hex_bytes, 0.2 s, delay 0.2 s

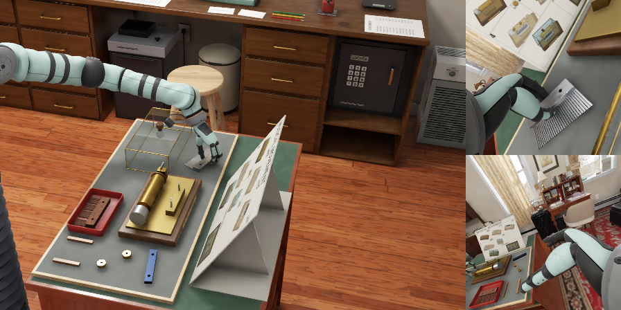R -532 815 825, 50 41 76, 80 10 -59, 81, tips 13 -10 103, 18 89 104, 3 90 105. L -41 1065 1462, 0 100 0, -81 0 59, 23, tips 13 -22 105, 18 -57 105, 4 -57 105. Base. Camera 1894, 2 58 81, 100 -4 0

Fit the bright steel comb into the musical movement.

8008008008008008000008008008008008008008008008008017FE7C7800800800F288027E57F67FB8117F98008137F8800800800
